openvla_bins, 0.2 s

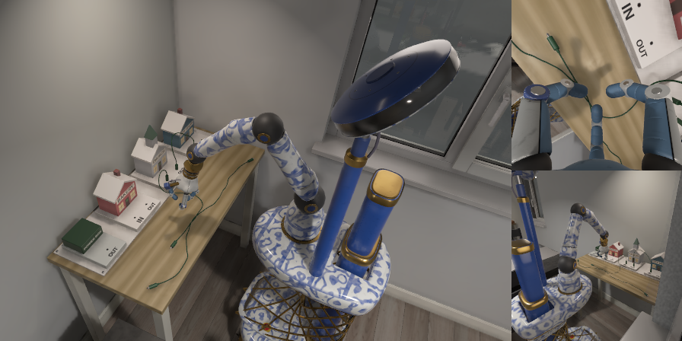R -296 125 1531, -34 74 58, -16 -65 74, 30, tips 0 -23 132, 20 12 132, -20 12 132. Base. Camera 1277, 9 -72 -68

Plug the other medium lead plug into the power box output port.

130 145 119 106 143 135 55 128 128 128 128 128 128 128 128 128 128 128 128
